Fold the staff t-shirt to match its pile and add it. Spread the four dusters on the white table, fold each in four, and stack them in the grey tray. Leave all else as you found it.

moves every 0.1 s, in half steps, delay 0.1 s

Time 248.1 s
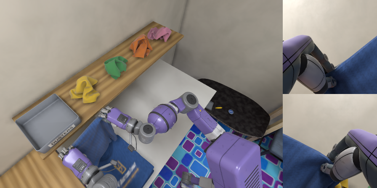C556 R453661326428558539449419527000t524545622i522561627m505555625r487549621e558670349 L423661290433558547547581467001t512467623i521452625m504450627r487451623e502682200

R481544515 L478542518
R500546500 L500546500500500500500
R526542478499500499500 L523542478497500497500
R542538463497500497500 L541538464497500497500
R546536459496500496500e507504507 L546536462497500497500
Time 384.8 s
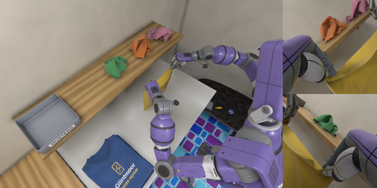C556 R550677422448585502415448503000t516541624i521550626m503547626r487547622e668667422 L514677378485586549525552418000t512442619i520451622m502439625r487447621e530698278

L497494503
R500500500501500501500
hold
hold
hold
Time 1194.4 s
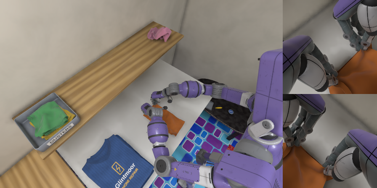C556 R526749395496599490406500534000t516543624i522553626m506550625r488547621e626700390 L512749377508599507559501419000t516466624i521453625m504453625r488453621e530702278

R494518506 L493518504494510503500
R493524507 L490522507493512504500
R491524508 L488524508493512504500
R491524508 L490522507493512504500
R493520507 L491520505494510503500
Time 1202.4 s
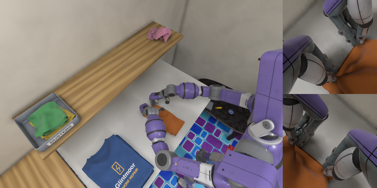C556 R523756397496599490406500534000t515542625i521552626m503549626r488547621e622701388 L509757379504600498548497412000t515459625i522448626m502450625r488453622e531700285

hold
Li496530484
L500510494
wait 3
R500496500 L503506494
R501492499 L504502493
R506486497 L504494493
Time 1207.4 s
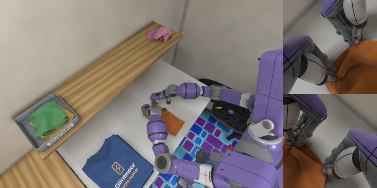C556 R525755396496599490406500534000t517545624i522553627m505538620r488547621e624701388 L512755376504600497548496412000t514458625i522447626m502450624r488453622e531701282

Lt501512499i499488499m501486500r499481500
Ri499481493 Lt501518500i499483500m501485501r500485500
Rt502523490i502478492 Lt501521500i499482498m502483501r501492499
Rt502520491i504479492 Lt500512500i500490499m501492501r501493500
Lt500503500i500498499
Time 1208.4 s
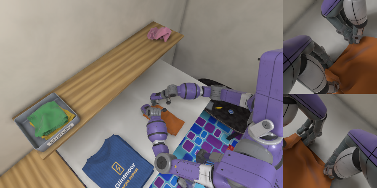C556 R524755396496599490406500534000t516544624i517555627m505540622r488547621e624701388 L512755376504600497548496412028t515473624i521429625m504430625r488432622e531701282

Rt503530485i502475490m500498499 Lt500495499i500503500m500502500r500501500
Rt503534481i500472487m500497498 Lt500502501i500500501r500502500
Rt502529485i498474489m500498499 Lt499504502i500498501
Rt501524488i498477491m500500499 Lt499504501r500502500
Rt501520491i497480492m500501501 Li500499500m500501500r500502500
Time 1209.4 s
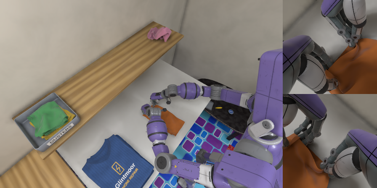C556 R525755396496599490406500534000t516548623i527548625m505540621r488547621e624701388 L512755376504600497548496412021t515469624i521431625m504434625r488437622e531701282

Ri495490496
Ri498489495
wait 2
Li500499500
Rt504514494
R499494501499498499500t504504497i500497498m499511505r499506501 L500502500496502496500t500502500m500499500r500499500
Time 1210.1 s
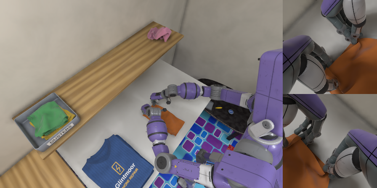C556 R525755396496599490406500534000t513550622i520547625m505538619r488547621e624701388 L512755376504600497548496412022t515470624i521431625m504434625r488437622e531701282

R500488503497496497500t503487501i501512501m499523506r500511500 L499504501492502491500t500504501i500501501m500498501r500496500
R500484506497494497500t502476502i501515500m499529507r499523502 L497502503485504487500t500504501m500497501r500494500
R500484506496494496500t502474504i500517502m499525507r500517500 L496498504482506484500t500503500i500501500
R500486506496494496500i500515502r500510499 L496496507483506483500m500499500
R501492504499492496500m500512502 L497496508485506484500
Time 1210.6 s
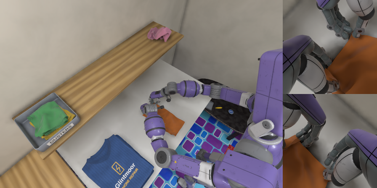C556 R525752397500599487405503530015t515532624i521563626m504561624r487568622e623699389 L512755377514598486543481412027t515474624i521432626m504432626r488431622e530698287

R503500503502490496500m500505501 L502498514490508490500
R504504502503490497500t500499500 L507498519499508496500
R501508499504494499500 L505502511510506504500
R499510499506498500500 L503502503517502512500
R499514496507500502500 L503506494521500516500
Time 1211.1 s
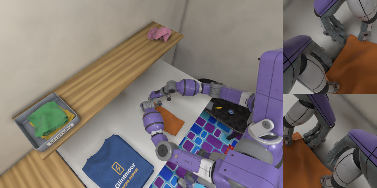C556 R525752397503599490403505524028t515525624i521568626m504568625r487569621e622698390 L513755380517597484537479410028t515474624i521432625m504432625r488431622e532695294

R499518496507502502500 L503506494521500516500
R499518496506502500500 L504508496515500513500
R496514496 L504508496511500509500
R497506500503500500500 L503508497507500504500
hold
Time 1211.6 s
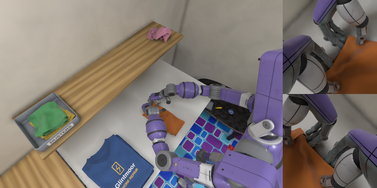C556 R525756396502600494403504525028t515525624i521568626m504568625r487569621e621700388 L513757379506600498539496408028t515475624i521432625m504432625r488431622e531701284

R500500500
hold
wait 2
R500502500 L500502500
R500504500 L500504500
R501506499 L500508500
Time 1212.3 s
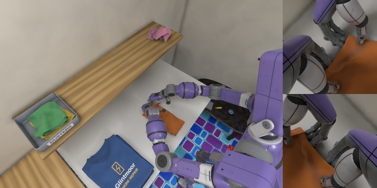C556 R525756396502600495403503525028t515525624i521568626m504568625r487569621e621700388 L513757379506600499539497408028t515475624i521432625m504432625r488431622e531701283

R501508499 L500510500
R500508500 L501512499
R499508501
R500510500 Lm500498501
Ri500501500 L501510499
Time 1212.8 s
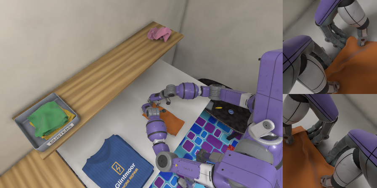C556 R525758396502600495403503525027t515525625i521567626m504568625r487569621e621700388 L513757379505600500539498408027t515475624i521432625m504433624r488431622e532702284

Rm500501500 Lm500497502
Ri500502500 Lt500500501i500498501
hold
R500508500i500502500 Lm499497502
Ri500502500
Lt501500500m500496502
Rt501501500 Lt501498500i501500501m500498502r500501500
Rt500506500i500497500m500496500r500496500 Lt501493500i500505500m500504501r500506500
L500510497i500506500
Ri500496500m500496500r500496500 Lt500493500i500507500m500505500r500506500
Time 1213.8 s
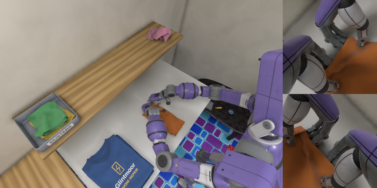C556 R525758396502600495403503525025t515526625i521567625m504566625r487567621e621700388 L513757379505600500539498408021t515471625i521435626m504435625r488434622e532702284

Rt500506499i500496500m500496500r500496500 Lt500493499i500506500m500505500r500506500
Ri500496500m500496500r500496500 L500510497t500493499i500507499m500505500r500506500
Rt501505500i500495500m500495500r500496500 Lt500493499i500507499m500505500r500506500
Rt500504500i500495500m500495500r500496500 Li500507500m500505500r500506499
Rt500504500i500495500m500495500r500496500 Lt500495500m500505500r500506499
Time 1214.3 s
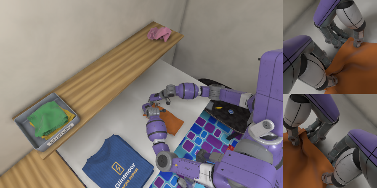C556 R524758396502600495403503525015t515531625i521562626m504560625r487560621e621700388 L513757380505600500539498408005t515463624i521444626m504442625r488443622e532702284

Rt500506500i500494500m500495500r500496500 Lt500496500i500507499m500505500r500506500
Ri500494500m500494500r500496500 Lt500495500i500508498m500505500
Rt500503499i499493499m500494499r500496500 L499512496t500493500m500506500r500505500
Rt500502499i499492499m500493499r500495500 Lt500488496i499509497m500503498
Ri500493499m500493499r500495500 Lt503471487i498519492m501508496
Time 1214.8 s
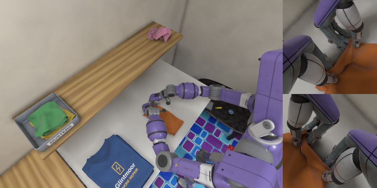C556 R524757396502600495403503525007t515533625i521555626m504556626r487554621e621700388 L513757380505600500539498408000t515462626i522447627m504447626r488451622e532702284

Ri500493499m500493499r500495500 L499512496t505456475i496528486m501514493
Rr500495500 Lt507453471i497530484m501515492
Rt501521493i499489495m501493496 Lt507454472
Rt504537483i498480490m501489493
Rt506545475i497475486m502486491
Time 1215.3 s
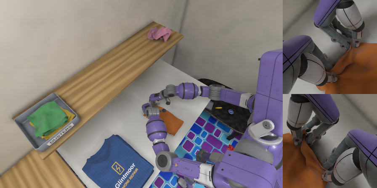C556 R524757396502600495403503525001t516535624i522550625m504551626r487547622e621700387 L513757379505600499539497408000t516460625i522447626m506447626r488453621e532701284

Rm502486492
hold
Ri497473486
R503510500t506541476i497472485m502485492
Rt505542476
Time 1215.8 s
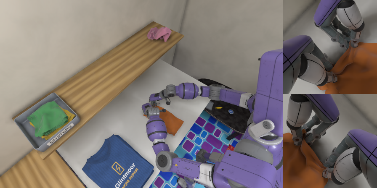C556 R524758396502600495403503525000t516537624i521551626m504551626r487547621e621700388 L513757379505600499539497408000t516460625i522447626m507447626r488453621e532701284

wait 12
R504506499 L502506496
R506500497 L503502494
R507494496 L506494494
R507486496m502484491 L506486494
R507482496 L506480494
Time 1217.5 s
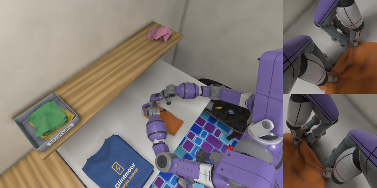C556 R525756395502600495403503525000t516538624i521551626m504551626r487547621e622700388 L514756379505600499539497408000t516460625i522447627m507447626r488453621e531702283

R507480496m502485492 L504480496
R506480494t505542475 L504480496
R506480494 L504480496
R504484496 L504484496
R506490497i496472484 L504490499
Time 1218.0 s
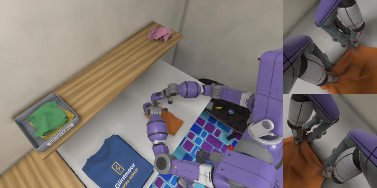C556 R527751394502600495403503525000t516539624i521551626m504547625r487547621e624700390 L515751378505600499539497408000t516460625i522447627m507447626r488453621e530701281

R503496500 L503494500
R500498500
hold
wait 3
L501502499
hold
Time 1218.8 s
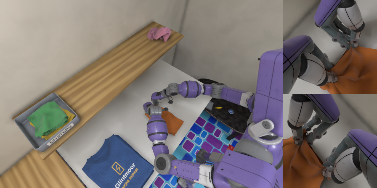C556 R527750394502600495403503525000t516539624i522551626m504547625r487547621e625699390 L516750377506600499539497408000t516460625i522447627m507447626r488453621e530701281

hold
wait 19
R504492496 L503492497
R510482493 L507482493
R516470488 L514470486
R520462484 L520462484
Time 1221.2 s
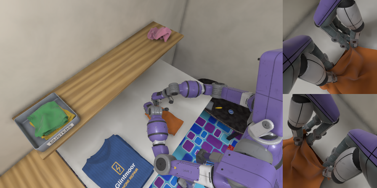C556 R528748393502600495403503525000t516539624i522551626m504547625r487547621e626699391 L516748377506600499539497408000t516460625i522447627m507447626r488453621e529701280

R524460482 L523460481
R526462481 L523462481
R527464479 L526464478
R527466477 L529466478
R529470475 L532470475
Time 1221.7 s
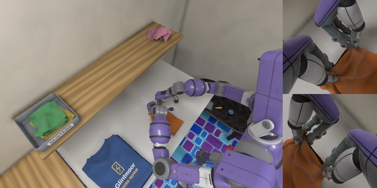C556 R534739388502600495403503525000t516539624i522551626m504547625r487547621e631698394 L522739372505600499539497408000t516460625i522447627m507447626r488453621e527700275

R532474473 L533474474
R535480473 L535480473
R535486473e524496508 L535484473e496498482
R530490477 L530490477e496498484
R522494482 L522494482
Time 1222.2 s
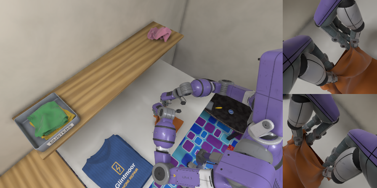C556 R542732382502600495403503525000t516539624i522551626m504547625r487547621e637698395 L531732365505600499539497408000t516460625i522447627m507447626r488453621e527700270

R513498490 L513498490
hold
L500500500
hold
hold
hold
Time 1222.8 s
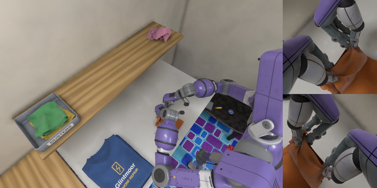C556 R546732379502600495403503525000t516539624i522551626m504547625r487547621e640697396 L534732363506600499539497408000t516460625i522447627m507447626r488453621e526700268

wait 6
R504504496 L504504496
R512510492500502500500 L510510493
R519518488 L516518488500502500500
R523522484500504500500 L522522485500504500500
R524524482500504500500 L523524484
R526524484500504500500 L522524485500504500500
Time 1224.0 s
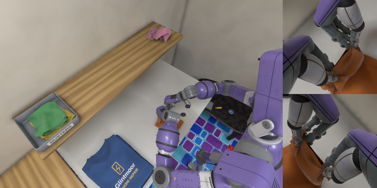C556 R549735377502600495404503526000t516539624i522551626m504547625r487547621e643699395 L537735360506600499538497407000t516460625i522447627m507447626r488453621e528702266

R526524484 L524524485
R524522485500504500500 L524522485499504501500
R526524484 L524524485
R526526484499504499500 L523524484500504500500
R524524482 L523524484
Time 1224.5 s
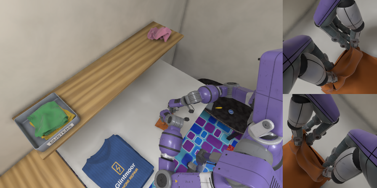C556 R555741372501600495404503529000t516539624i522551626m504547625r487547621e649702393 L543741356505600498535497406000t516460625i522447627m507447626r488453621e530705262

R526524484500502500500 L523524486499504499500
R526524484500502500500 L524524485
R524524485500504500500 L523524486500502500500
R526524484 L524526485500502500500
R526524484500502500500 L523524486500504500500
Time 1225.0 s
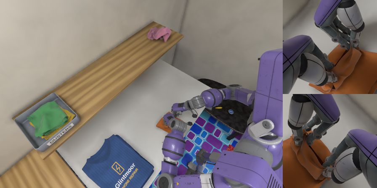C556 R562747368502600494405503532000t516539624i522551626m504547625r487547621e655705390 L549747353505600498533496406000t516460625i522447627m507447626r488453621e533708259

R526526484e520502495 L526524484
R524526485 L523524484
R519520488 L520520486
R514514489 L513514490
L507508496
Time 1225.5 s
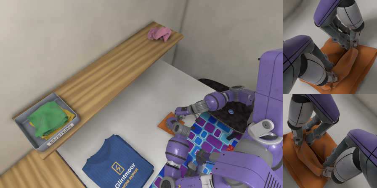C556 R568753364501600494406503533000t516539624i522551626m504547625r487547621e660706389 L555753349505600498531496405000t516460625i522447627m507447626r488453621e536711255

R503504497 L503504497
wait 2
Rt505540477i496472485m502489493 Lt505455472i495530484m498514492
R503500500t503529485i497482491m501496496r500506501 L501500499t503467483i497520491m498508495r499495501
R504500499t500506497i499501498m500511500r499515501 L503500497t500493495i498501498m497495498r499485501
R504502499t499488500i499515499m500515500r500517501 L503500494t499513499i499486500m498486499r499482500
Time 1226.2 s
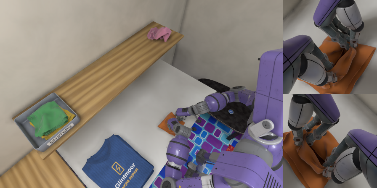C556 R569754363501600494406503533000t516539624i522551626m503547624r487548622e661706388 L556754348505600498531496405000t516459625i522447627m507446626r487452622e537711254

R506502497t498484501i499519500m501520501r500518500 L503500494t500517499i500486498m499485500r501487499
R506502497t499481501i499516499m501518501r501510499 L503502494t500519501i500484499r501491499
R507502496500500497500t500492501i500506500m501514501 L506502494t500508500i500494499m500496500r501495500
R507502496499500496500t500499501i500499500 L506502494497500500500t500501500e496496501
R509502495499500496500m500501500 L506504492496500498500m500501500
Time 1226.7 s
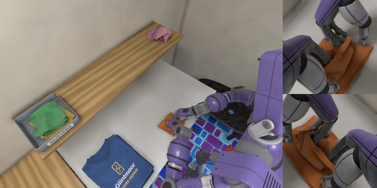C556 R571754363502600494406504533033t515523624i521571625m504572625r487569622e662706388 L557754347505600498531496405031t515476624i521430625m504431625r488432621e537712253

R509502495499500496500t500502500m500496500 L506504492494500497500
R512502492499500496500m499494500 L509502489494500497500i500501501
R516500490499500496500 L512498486496500498500
R519500491497500494500 L513500485496500498500i500501500
R520500489497500494500m500499500 L515500483496500498500
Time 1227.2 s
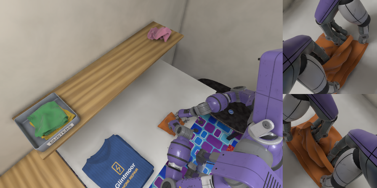C556 R573755361506600493406508533028t515525624i521568625m504569625r488569621e663706388 L559755344507600494531492405028t515475624i521431626m504431625r488431622e537711253

R517500489499500496500 L515500483496500498500
R517498489499500496500 L515498483494500500500
R516494490 L514494486t500498500i500501500r500504500
R514490492 L512490489499500499500t500493499i500504499m500502500r500505500
R513484496 L506484489t501489497i500507498m500503499
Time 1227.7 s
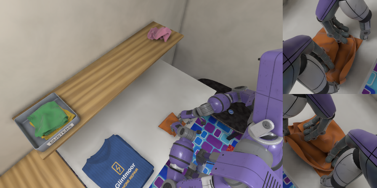C556 R578754358510599491406512533028t515525624i521569625m504568625r488569621e665706388 L563754340507599490531488406028t515475624i521432625m504431625r488432622e537712252

R508474500 L499474490t500502500i500498500m500499500r500497500
R504466510501500501500 L490466493501500501500t500506501m500499500
R502460520 L479460495504500502500m500498501
R501456535503500506500 L466458496506500503500
R496460540503500509500 L459460498507500502500
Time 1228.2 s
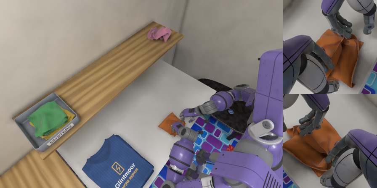C556 R580747360509599492406511533028t515525624i521568625m504568625r488569621e666703390 L562747337507599491531490406027t515474624i521432625m504432625r488432622e535710250

R496474528 L470474498
R498490513
hold
L500500500
R499500499 Lt500499501i500501501m500501500r500501500
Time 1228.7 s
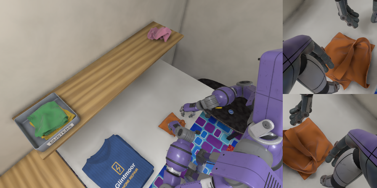C556 R580741365505600493406507533028t515525624i521568625m504568625r488569621e669698393 L556741337507600495531493405028t515475624i521431625m504431625r488431622e532706247

R496500498 L507500499501498501500t500496500i500501500m500502500
R493502496500500503500 L516502499501496501500t500499500i500501500m500501500
R489502494500498503500 L526508498500494500500
R486504491498498504500 L531510498501494499500
R485506493498498504500e490504501 L533514497503492500500e515516505
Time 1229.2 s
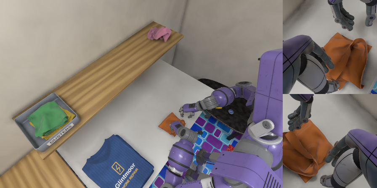C556 R578742364504600493405506532028t515525624i521568625m504568625r488569621e668699393 L559742337507600495534493406026t515473624i521432625m504433625r488432622e534708248

R486508491500498506500 L530516497501492501500e517516503
R485508493 L526518498501492501500
R486508491498498504500 L524518499501492499500
R486512491498498504500 L523524498503494500500
R487516493498498504500 L523526498504496502500
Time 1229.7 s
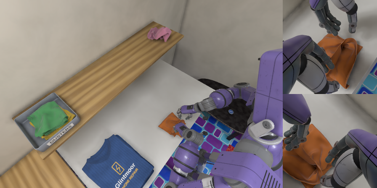C556 R574744362500600492405502531028t515525624i521568625m504568625r488569621e666701392 L567747336507600498541495409026t515474624i521432625m504433625r488432622e539712249

R489522491500498503500 L518530499504496502500
R492526491500498503500 L513530499504498502500
R494530497500498503500 L507528499
R497530500 L501524499501500501500
R500526500 L500518500
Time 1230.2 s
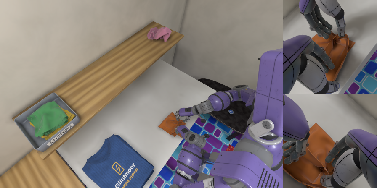C556 R571750361498600492404500529028t515525624i521568625m504568625r488569621e665704389 L570754336505600501542498409026t515474624i521432625m504433625r488432622e544716246

R501520499 L500514500
hold
R500504500
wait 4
L500502500
L500504500
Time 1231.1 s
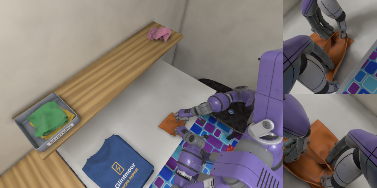C556 R572753361497600492404500529028t515525624i521568625m504568625r488569621e666705388 L570756336505600501542499409026t515474624i521432625m504433625r488432622e545716245

L500506500
L500506500
L500506500
L500506500
L500506500
